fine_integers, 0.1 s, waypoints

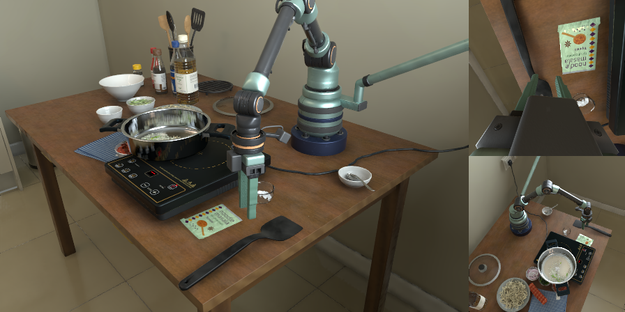R 472 185 67, 5 2 -100, -34 -94 -4, 36. Camera 948 721 556, -57 -69 -45, -76 65 -3
47247,18503,6661,-30636,5457,-735,3627

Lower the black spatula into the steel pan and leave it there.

51074,20981,6468,-30966,1855,-1305,3277
